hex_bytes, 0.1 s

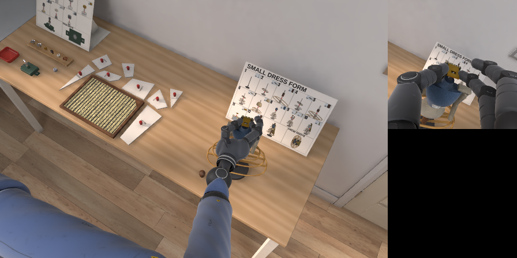R 177 951 613, 39 21 90, 89 -35 -30, 30, tips 0 -18 177, 15 47 178, -15 22 181. Base. Camera 2087, 0 85 53, 100 0 0

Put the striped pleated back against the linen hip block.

7EF7F9801800800800E60800800800800800800800800800800800800
